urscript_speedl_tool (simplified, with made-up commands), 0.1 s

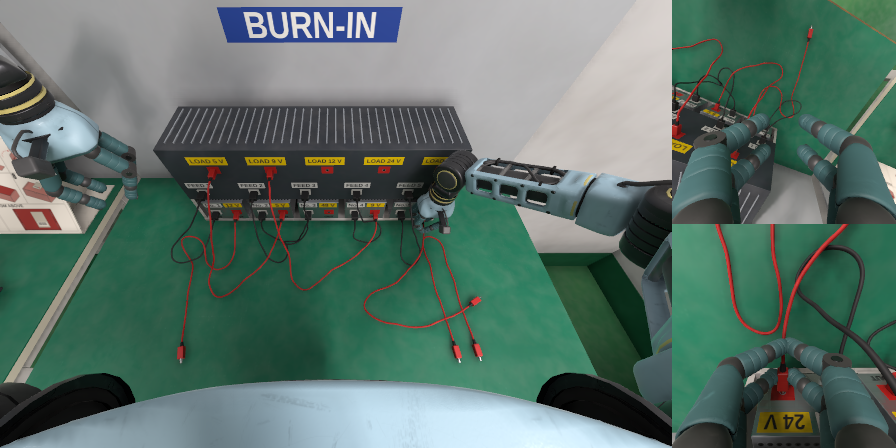R 248 601 395, 0 100 7, -100 0 -1, 0, tips 19 -2 128, 19 6 131, -19 9 131, -19 -12 131. L -348 303 265, 0 100 0, -91 0 -42, 28, tips 18 22 131, 19 -22 131, -19 -22 131, -19 22 131. Base. Head 0 57. Camera 651, 0 84 55, 100 0 0

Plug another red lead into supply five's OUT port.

right: speedl(in_tool([-0.034, 0.000, 0.003, 0.00, -0.14, 0.02]), a=5)
right: rq_move(255)
right: set_thumb([0.000, 0.000, 0.000])
right: set_index([0.000, 0.000, 0.000])
right: set_middle([0.000, 0.000, 0.000])
right: set_ring([0.000, 0.000, 0.000])
left: speedl(in_tool([0.000, 0.000, 0.000, 0.00, 0.00, 0.00]), a=5)
left: rq_move(190)
left: set_thumb([0.000, 0.000, 0.000])
left: set_index([0.000, 0.000, 0.000])
left: set_middle([0.000, 0.000, 0.000])
left: set_ring([0.000, 0.000, 0.000])
set_base([-0.003, 0.000, 0.00])
set_head([0.00, 0.00])
